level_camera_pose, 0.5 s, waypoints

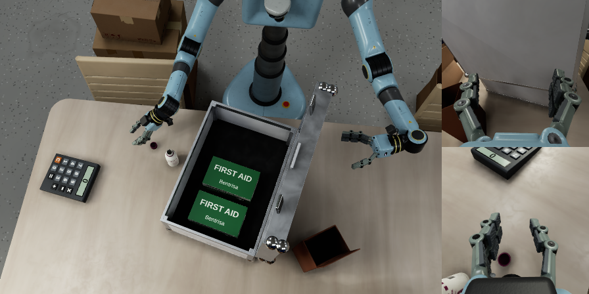R -395 1539 641, -70 65 -30, -41 -1 91, 48. L 401 1283 476, -99 9 -12, -10 27 96, 104. Camera 1637, -2 93 36, 100 2 0
R401885410430565470459499591048 L600821369401509488490527596104

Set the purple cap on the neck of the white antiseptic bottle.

R417904409439572467453501588048
